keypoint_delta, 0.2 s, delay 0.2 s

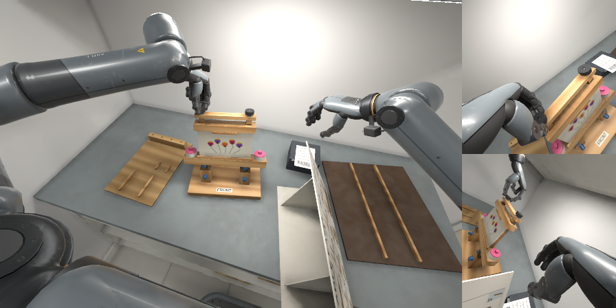R 258 388 443, -16 97 21, -57 -26 78, 34, tips 17 22 123, 26 72 125, 6 73 125, -15 72 121. L -93 357 495, -2 98 -19, -29 -18 -94, 18, tips 17 -31 123, 25 -65 124, 6 -65 124, -13 -40 61. Base. Head 17 49. Camera 685, 0 75 66, 100 0 0

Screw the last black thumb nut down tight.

R499500500503501497498498504t500499500i500500500m500500500r500500500 L497500501490504529510494476t503471488i499515495m500516493r500499496 B500500500
